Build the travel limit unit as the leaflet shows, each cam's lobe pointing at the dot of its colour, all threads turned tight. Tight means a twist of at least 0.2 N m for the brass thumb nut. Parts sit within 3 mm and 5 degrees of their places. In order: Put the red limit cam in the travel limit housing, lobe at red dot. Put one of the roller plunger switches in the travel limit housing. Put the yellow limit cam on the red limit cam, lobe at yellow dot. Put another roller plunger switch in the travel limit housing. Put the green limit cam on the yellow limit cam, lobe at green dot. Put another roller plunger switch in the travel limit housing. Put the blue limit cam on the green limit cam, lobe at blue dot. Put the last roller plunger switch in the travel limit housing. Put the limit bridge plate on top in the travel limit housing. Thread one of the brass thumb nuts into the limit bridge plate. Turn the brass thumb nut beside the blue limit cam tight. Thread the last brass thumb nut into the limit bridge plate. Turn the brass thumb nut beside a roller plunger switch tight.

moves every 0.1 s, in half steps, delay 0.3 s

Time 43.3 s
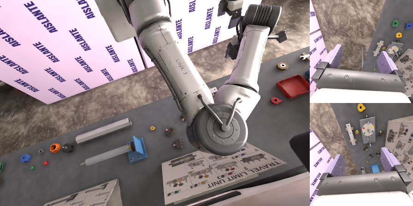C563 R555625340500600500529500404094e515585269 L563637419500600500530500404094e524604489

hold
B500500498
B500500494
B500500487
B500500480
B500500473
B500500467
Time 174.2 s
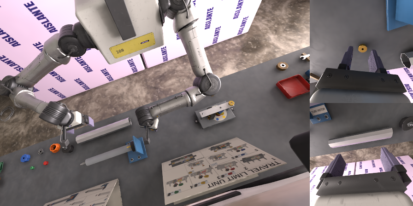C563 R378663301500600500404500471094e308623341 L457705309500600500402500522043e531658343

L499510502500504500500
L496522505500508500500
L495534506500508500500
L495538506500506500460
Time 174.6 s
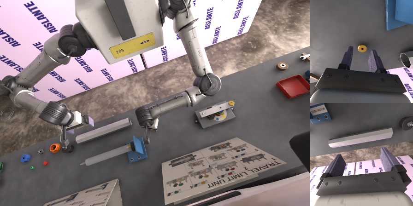C563 R378662301500600500404500471094e308623341 L457706309500600500403500523043e532658343

L497530503500504500460
L500518500500502500460
L501508498500500500461
hold
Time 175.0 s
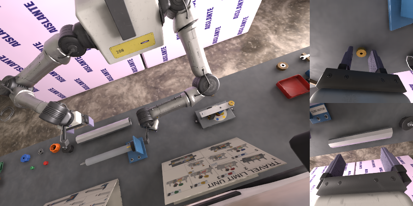C563 R378663301500600500404500471094e308623341 L456713310500600500404500527039e530661345

hold
L506482502500494500500
L517464504500484500500
L547454505500460500500
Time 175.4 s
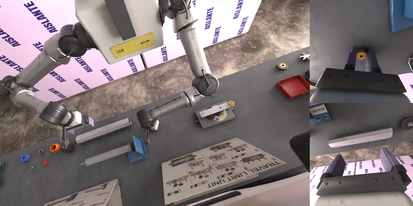C563 R378663301500600500404500471094e308623341 L457714310500600500404500528025e530661345

L576456507500434500500
L595458512500418500500
L601462515501412498500e574500552
L602464513501410498500
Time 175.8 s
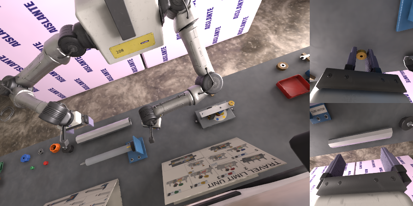C563 R378662301500600500404500471094e308623341 L468704311500600500400500492025e538661349

L604464512501410498500
L602464513500410500500
L604464514500410500500e568480552
L602464513501410498500e572466548
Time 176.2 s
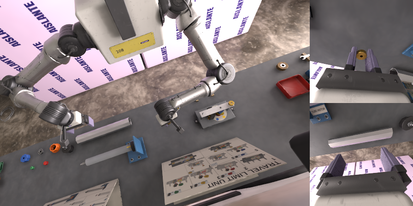C563 R378663301500600500404500471094e308623341 L490696314500600500426500433025e553661361

L605462510501410498500e564470551
L602464513500410500500e553480558
L597466514500414500500e548482559
L581472511500430500500
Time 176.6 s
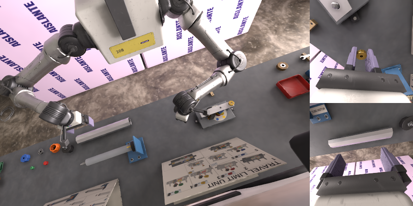C563 R379662301500600500404500471094e308623341 L509689316500600500475500403025e567656372

L559480506500448500500
L532496502501472498500
L510508500501490498500
L498510499
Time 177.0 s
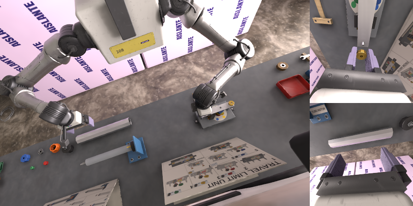C563 R379663301500600500404500471094e308623341 L526683319500600500527500404025e575653383

L497508500
hold
hold
hold
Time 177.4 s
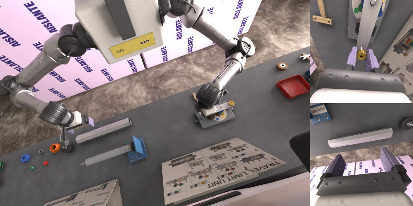C563 R378663301500600500404500471094e308623341 L527685319500600501531501405025e575653383

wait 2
L501502498
L501504498
L500508500
L500512500
L500514500
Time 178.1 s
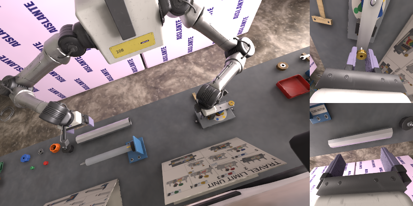C563 R378663301500600500404500471094e308623341 L528686319500600501531501405025e575653384

L498514499
L498510499
L500508500
hold
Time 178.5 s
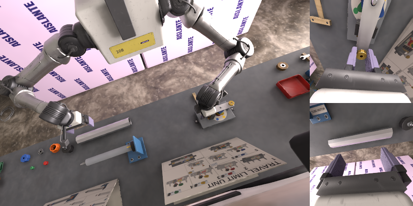C563 R378663301500600500404500471094e308623341 L527689319500600501531501405025e574654384

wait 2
L501504498500550500500
L500504500500600500500
L500504500500620500500
L500504500500622500500
